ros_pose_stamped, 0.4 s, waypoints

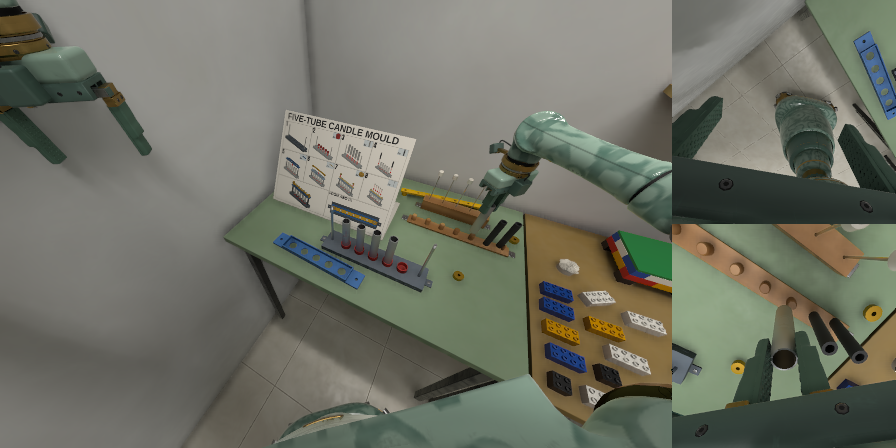R 492 -523 950, -2 -1 -100, 10 -99 1, 22. L 523 272 1201, 0 1 -100, 0 -100 -1, 110. Base. Camera 141 -17 1379, 66 -14 -74, -21 -98 0
right_pose: {position: {x: 0.4923, y: -0.5232, z: 0.9502}, orientation: {x: 0.999, y: 0.051, z: -0.008, w: 0.005}}
right_gripper: {position: 0.0219}
left_pose: {position: {x: 0.5230, y: 0.2720, z: 1.2013}, orientation: {x: -1.000, y: -0.001, z: 0.000, w: 0.003}}
left_gripper: {position: 0.1100}
base: {forward: 0.0000, left: 0.0000, turn_left: 0.000}

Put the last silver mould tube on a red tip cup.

right_pose: {position: {x: 0.4580, y: -0.3706, z: 0.9586}, orientation: {x: 0.999, y: 0.051, z: -0.008, w: 0.005}}
right_gripper: {position: 0.0130}
left_pose: {position: {x: 0.5229, y: 0.2723, z: 1.2012}, orientation: {x: -1.000, y: -0.001, z: 0.000, w: 0.003}}
